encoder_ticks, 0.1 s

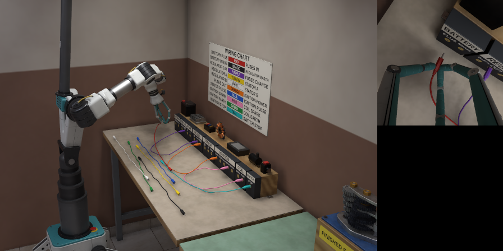R joints 122 -7 -126 66 -69 61 -21, 658 164 77, 35 -2 -94, -5 -100 1, 4, tips 0 -18 198, 5 2 200, -2 2 199. Torso joints 265. Base. Camera -429 -2183 997, 44 83 -34, 88 -47 0
3436,1967,617,2802,1258,2739,1809,4,0,-18,198,5,2,200,-2,2,199,265,0,0,2048

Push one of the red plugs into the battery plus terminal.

3371,1941,634,2699,1223,2770,1810,36,0,6,189,-29,-17,180,29,-16,181,265,0,0,2048
